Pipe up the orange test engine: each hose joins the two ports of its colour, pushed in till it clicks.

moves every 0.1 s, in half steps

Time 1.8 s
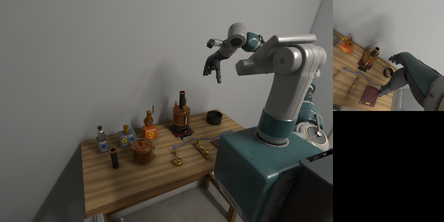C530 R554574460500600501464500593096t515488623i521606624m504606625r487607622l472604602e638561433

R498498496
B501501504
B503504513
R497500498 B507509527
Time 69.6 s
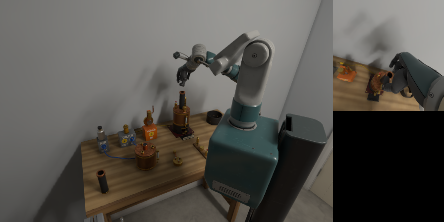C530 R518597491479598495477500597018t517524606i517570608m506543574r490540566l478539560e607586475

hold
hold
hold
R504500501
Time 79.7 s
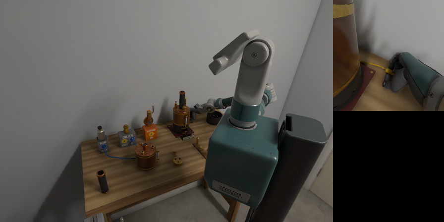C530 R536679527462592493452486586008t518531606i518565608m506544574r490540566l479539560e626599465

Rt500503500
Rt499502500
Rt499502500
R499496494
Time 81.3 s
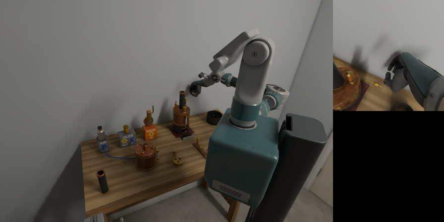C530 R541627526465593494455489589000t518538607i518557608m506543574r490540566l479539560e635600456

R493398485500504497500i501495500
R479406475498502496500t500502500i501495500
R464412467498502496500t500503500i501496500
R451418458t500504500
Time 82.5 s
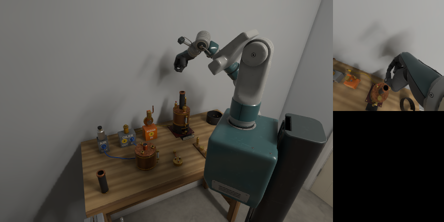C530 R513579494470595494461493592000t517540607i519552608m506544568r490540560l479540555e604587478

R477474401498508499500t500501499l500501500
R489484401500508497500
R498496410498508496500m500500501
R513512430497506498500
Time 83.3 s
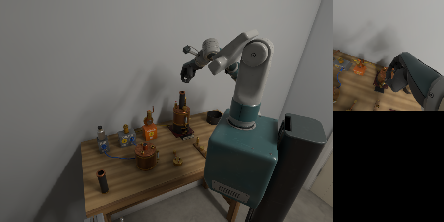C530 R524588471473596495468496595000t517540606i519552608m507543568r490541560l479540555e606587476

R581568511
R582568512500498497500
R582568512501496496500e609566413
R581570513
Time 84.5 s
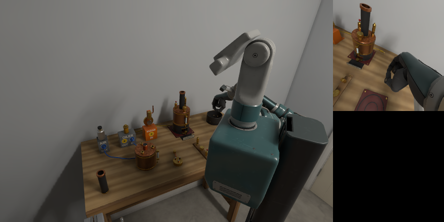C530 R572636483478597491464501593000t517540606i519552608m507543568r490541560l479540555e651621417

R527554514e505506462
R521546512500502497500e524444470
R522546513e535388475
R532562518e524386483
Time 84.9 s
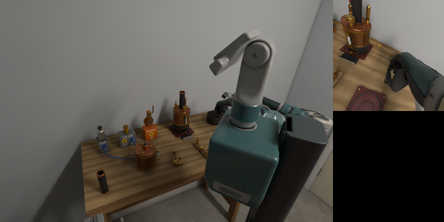C530 R578648486479597490464502593000t517540606i519552608m507543568r490541560l479540555e656611410

R540580523501502498500e511414495
R543590526500502497500e504426515
R540590526500502497500e498438533
R534580522e493450541
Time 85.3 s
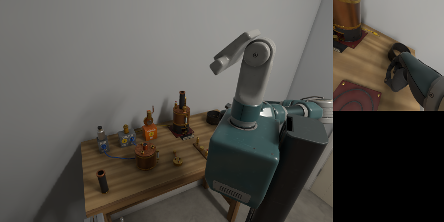C530 R587667491481598490466503594000t517540606i519552608m507543568r490541560l479540555e657594413

R526566516e490460542
R516550509e488474541
R508536506e490482535
R500522503e491484530
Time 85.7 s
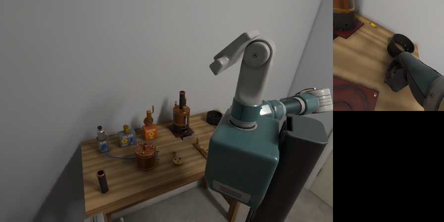C530 R591677493481598490466503594000t517540606i519552608m507543568r490541560l479540555e655587420

R497514500e494494518
Rt501502499e496496512
hold
hold
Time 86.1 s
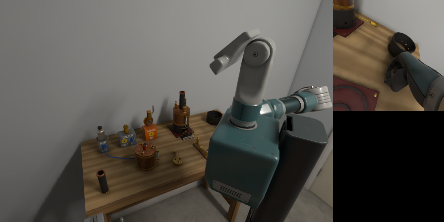C530 R591678493481598490466503594000t518540606i519552608m507543568r490541560l479540555e654585422

Rt500502499
hold
hold
hold
R496500499
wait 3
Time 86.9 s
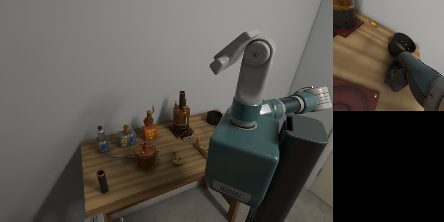C530 R591678494481598490466503594000t517540606i519552608m507543568r490541560l479540555e654586422

R491490499t500501499i500500499r500501501e495484511
R483476500500498500500t500495500i500506500m500500502r500500502l500500502e491460520
R468456504500496503500t500488502i499514501m500500505l500499504
R456442510501496506500t500486502i498516501m500500505r500500502l500499504
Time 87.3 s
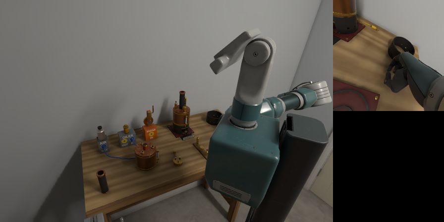C530 R589675494481598490465503594000t517537606i519555607m507543569r490541562l479540556e653580425

R447440523501494508500i498511500m500500504r500500502
R437444536501492508500t500496499e480482542
R431458549501492508500r500500502e476502554
R426472556501494508500i500499500e476522561
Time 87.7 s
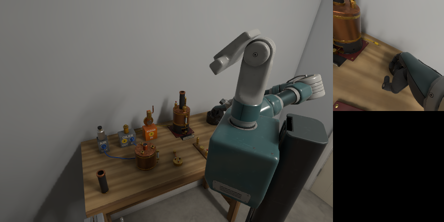C530 R575661502475596490460499592016t517526607i517569608m507543574r490541564l478539559e649576433

R426482560501494508500i500499500r500500502
R424490562501494508500
R429502555501494508500
R434510549503494507500
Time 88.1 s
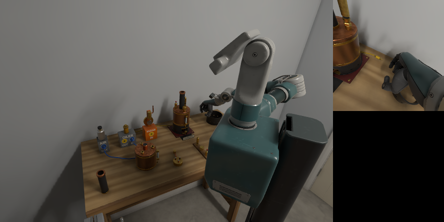C530 R559659515470595489456496590015t517526607i517568608m507543574r490541566l479539559e642582447

R440522543503494507500
R443532538503494507500
R450534533503496507500
R458530529501496506500
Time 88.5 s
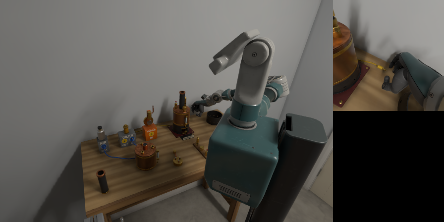C530 R547666524466593488452493587015t517526607i517568608m507543574r490541566l479539559e632587459

R469522520e472530529
R480514511502498501500
R490504503
hold
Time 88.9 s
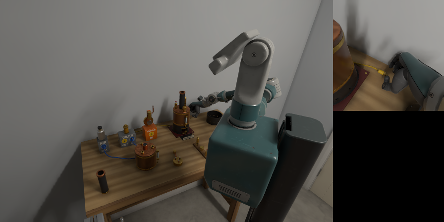C530 R542669528465593488450492586015t517525607i517568608m507543574r490541566l479539559e628591463

R499498494
hold
R498500496
R493508495499500502500
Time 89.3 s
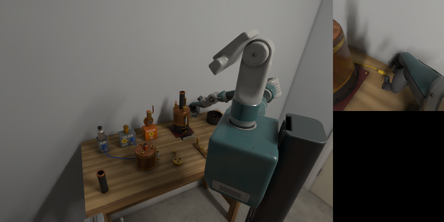C530 R542669528465593488450492586015t517526607i517568608m507543574r490541566l479539559e628591463

R487518494
R479528492
R474536491500502500500
R477534491
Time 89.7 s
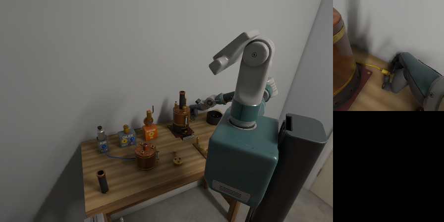C530 R538675527464592488451492587015t517526607i517568608m507543574r490541566l479539559e624592466

R484526491
R492516494502500501500
R496510495
Ri500501500
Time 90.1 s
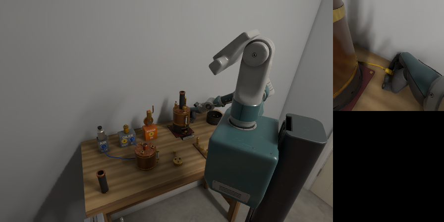C530 R537679527463592488451491587015t517526606i517567608m507543574r490541566l479539559e621592468

hold
hold
R496504495497500498500t500505500i501495500
R495504497
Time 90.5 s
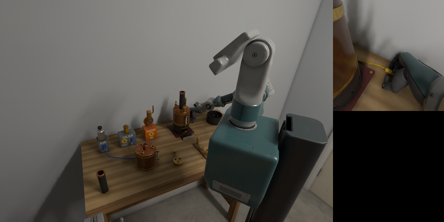C530 R537679527464592487451493587011t518528606i518565608m507543574r490541566l479539559e621592468

R495502497497500498500i501495500
R495502497495500497500i500495500
Rt499501501i500495500
Rt500502501i499500500
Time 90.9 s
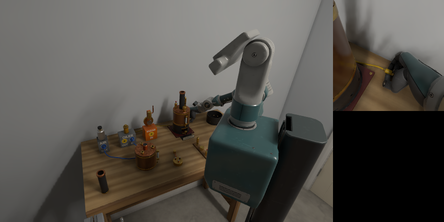C530 R536679527465592485451495587006t518531606i518560608m507543574r490541566l479539559e620593469

Rt500503501i500502500
Rt500504500
Rt500504500
R499500494
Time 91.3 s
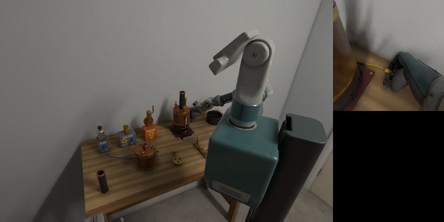C530 R536679527465592485451495587003t518535606i518562608m507543574r490541566l479539559e620593469

R499496494t500505497i501493497m500500499r500500499
R497490493t501516490i503482490m500500497r500500497l500500498
R499480492502500501500t503525482i506475482l501500497
R501474491t504526481i505476481m500500497r499500497
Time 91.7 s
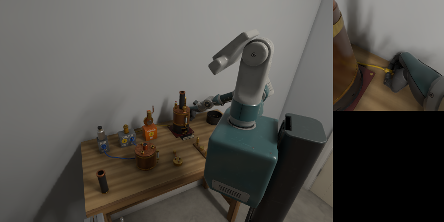C530 R536677527465592485451495587000t518537605i519559607m507543571r491541563l479539557e621592468

R501482491t504527480i505474480m500500497r499500497l501501498
Rt503523483i505477483m500500497r500500497l501501498
Rt503519487i505480487m500500497r500500497l500500498
R498498496t502515491i503483490m500500497r500501497l500500498
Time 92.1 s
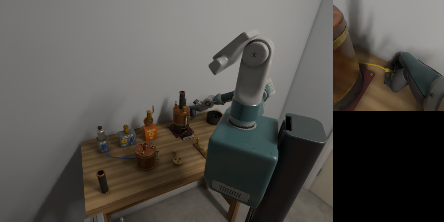C530 R536676526465592486451495587000t518538605i518559607m507543567r490541560l479540554e623592467

Rt502511494i503487493m500500497l500500498
Rm500500497r500501497l500501498
R499496492
Rt502512492m500501498r500501498l500501498
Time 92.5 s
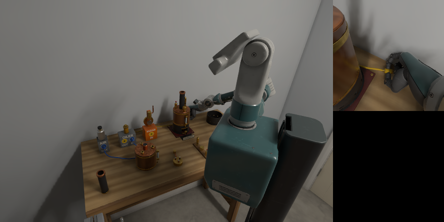C530 R536675526465592485451495587000t517537606i525558607m507544564r490542557l478541552e623592467

R500498493
hold
Rt504513492m500501499r499501499l500501500
hold
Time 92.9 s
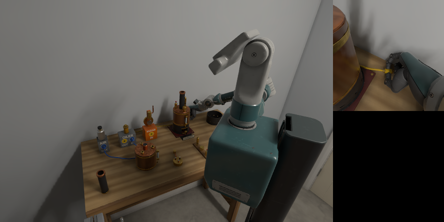C530 R536675526465592485451495587000t516537606i525558607m507545562r490543556l478542551e623592467

hold
Rt505513492i495488492
hold
R499494494
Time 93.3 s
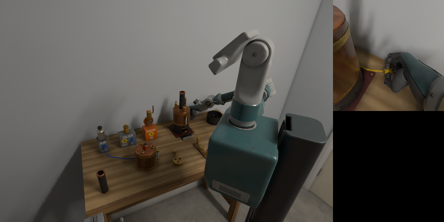C530 R537675526465592485451495587000t517537606i528557607m507545562r489543556l478542551e623592467

R502486494502500501500t506513492i494488492
R506470495
R509456494
R511438495503502500500t504513492i502489495e528498478
